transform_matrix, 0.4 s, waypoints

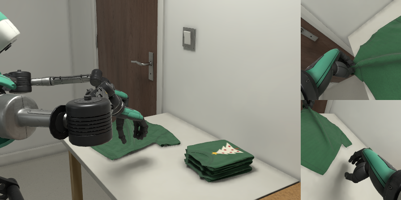R 509 -139 101, 8 1 -100, 98 17 8, 38, tips 15 20 124, 21 73 126, 4 73 126, -13 74 122, -27 76 109. L 678 249 36, 7 0 -100, -100 -4 -7, 0, tips 14 -37 125, 22 -52 126, 2 -51 126, -12 -47 122, -27 -49 110. Base. Camera -24 -1119 593, 51 81 -30, 85 -53 1
right matrix: -0.170 0.982 0.079 0.509 0.985 0.170 0.008 -0.139 -0.005 0.080 -0.997 0.101; gripper: 0.038; thumb: 0.015 0.020 0.124; index: 0.021 0.073 0.126; middle: 0.004 0.073 0.126; ring: -0.013 0.074 0.122; little: -0.027 0.076 0.109
left matrix: 0.043 -0.997 0.067 0.678 -0.999 -0.043 0.002 0.249 0.001 -0.067 -0.998 0.036; gripper: 0.000; thumb: 0.014 -0.037 0.125; index: 0.022 -0.052 0.126; middle: 0.002 -0.051 0.126; ring: -0.012 -0.047 0.122; little: -0.027 -0.049 0.110
base: 0.000 0.000 0.000

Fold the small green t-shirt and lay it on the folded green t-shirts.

right matrix: -0.178 0.980 0.087 0.570 0.984 0.178 0.012 -0.147 -0.003 0.088 -0.996 0.117; index: 0.021 0.073 0.125; middle: 0.004 0.073 0.125; ring: -0.012 0.073 0.121
left matrix: 0.044 -0.997 0.067 0.680 -0.999 -0.044 0.002 0.272 0.001 -0.067 -0.998 0.034; thumb: 0.020 -0.075 0.105; index: 0.019 -0.031 0.116; middle: 0.005 -0.039 0.120
